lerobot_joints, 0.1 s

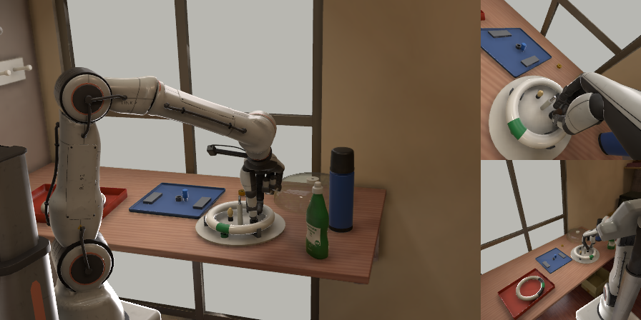R joints 38 1 114 24 61 -94, 517 -198 825, -2 2 -100, 95 32 -1, 12, tips 21 48 176, 34 83 179, 8 81 178, -13 61 79, -32 59 72. Torso joints 278. Base. Camera -749 -806 1433, 85 43 -31, 44 -90 -3
{"j1.pos": 38.0, "j2.pos": 0.8, "j3.pos": 113.7, "j4.pos": 23.7, "j5.pos": 61.1, "j6.pos": -94.5, "grip.pos": 9, "thumb_x.pos": 21.2, "thumb_y.pos": 48.2, "thumb_z.pos": 176.5, "index_x.pos": 33.9, "index_y.pos": 82.9, "index_z.pos": 178.6, "middle_x.pos": 8.0, "middle_y.pos": 80.5, "middle_z.pos": 178.0, "ring_x.pos": -13.2, "ring_y.pos": 60.8, "ring_z.pos": 79.2, "little_x.pos": -32.3, "little_y.pos": 59.4, "little_z.pos": 72.1, "t1.pos": 278.1, "forward.pos": 0.0, "left.pos": 0.0, "turn_left.pos": 0.0}

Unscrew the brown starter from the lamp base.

{"j1.pos": 35.4, "j2.pos": -4.3, "j3.pos": 119.2, "j4.pos": 23.0, "j5.pos": 48.6, "j6.pos": -74.5, "grip.pos": 12, "thumb_x.pos": 21.3, "thumb_y.pos": 46.8, "thumb_z.pos": 176.5, "index_x.pos": 33.4, "index_y.pos": 85.2, "index_z.pos": 178.6, "middle_x.pos": 8.0, "middle_y.pos": 82.4, "middle_z.pos": 178.0, "ring_x.pos": -13.9, "ring_y.pos": 61.1, "ring_z.pos": 78.8, "little_x.pos": -32.0, "little_y.pos": 59.4, "little_z.pos": 72.1, "t1.pos": 278.0, "forward.pos": -0.1, "left.pos": 0.0, "turn_left.pos": 0.0}
